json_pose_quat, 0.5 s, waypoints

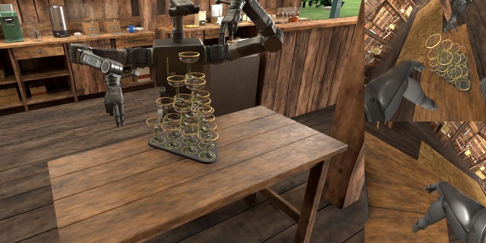R 524 -297 939, 0 0 -100, 100 10 0, 96, tips 15 -12 123, 24 106 124, 7 106 126, -10 40 66, -22 39 60. L 327 206 1219, 1 0 -100, -82 57 -1, 96, tips 15 12 123, 24 -106 124, 6 -106 125, -10 -40 66, -21 -39 59. Base. Camera 1598 -119 1423, -90 8 -43, 9 100 -2
{"right": {"position": [0.524, -0.297, 0.939], "rotation": [0.002, -0.672, -0.740, 0.001], "gripper": 0.096, "thumb": [0.015, -0.012, 0.123], "index": [0.024, 0.106, 0.124], "middle": [0.007, 0.106, 0.126], "ring": [-0.010, 0.040, 0.066], "little": [-0.022, 0.039, 0.060]}, "left": {"position": [0.327, 0.206, 1.219], "rotation": [0.003, -0.462, 0.887, -0.002], "gripper": 0.096, "thumb": [0.015, 0.012, 0.123], "index": [0.024, -0.106, 0.124], "middle": [0.006, -0.106, 0.125], "ring": [-0.010, -0.040, 0.066], "little": [-0.021, -0.039, 0.059]}, "base": [0.000, 0.000, 0.000]}

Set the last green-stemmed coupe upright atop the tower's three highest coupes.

{"right": {"middle": [0.007, 0.107, 0.126], "little": [-0.021, 0.039, 0.059]}, "left": {"position": [0.320, 0.219, 1.211], "rotation": [0.004, -0.478, 0.878, 0.001], "little": [-0.022, -0.039, 0.059]}}
